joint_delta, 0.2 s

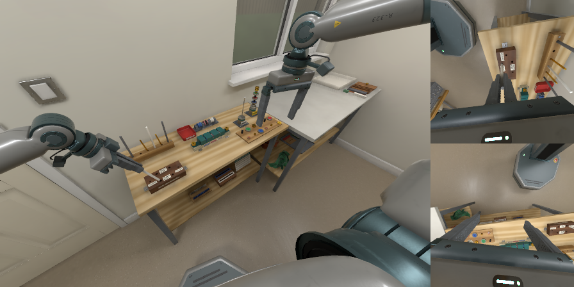R joints -21 129 24 117 -58 72 -142, 477 -384 324, 0 0 -100, 0 100 0, 128. L joints 80 51 -78 122 89 -72 -3, 539 143 177, 12 -41 -91, 96 28 0, 9. Torso joints 701. Camera 132 -27 630, 68 -23 -70, -33 -94 0

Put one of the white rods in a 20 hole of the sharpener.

L484495494499477513502491
